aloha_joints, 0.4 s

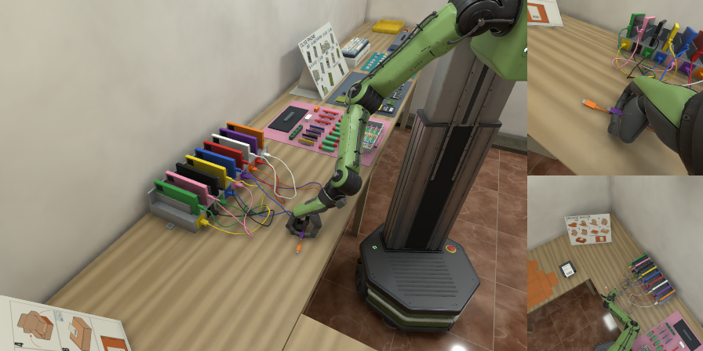R joints -12 41 74 -57 123, 340 -583 -5, 35 -7 -93, -26 -97 -3, 0, tips 18 37 105, 18 59 106, 6 43 69, -10 41 61. Torso joints 822. Base. Camera 1022 -647 789, -78 -5 -63, -5 100 -2
[-0.218, 0.724, 1.293, -1.002, 2.153, 0.00, 0.018, 0.037, 0.105, 0.018, 0.059, 0.106, 0.006, 0.043, 0.069, -0.010, 0.041, 0.061, 0.822, 0.000, 0.000, 0.000]

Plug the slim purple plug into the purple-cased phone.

[-0.220, 0.723, 1.295, -1.004, 2.154, 0.01, 0.019, 0.046, 0.100, 0.019, 0.051, 0.103, 0.006, 0.043, 0.065, -0.010, 0.041, 0.057, 0.822, 0.000, 0.000, 0.000]
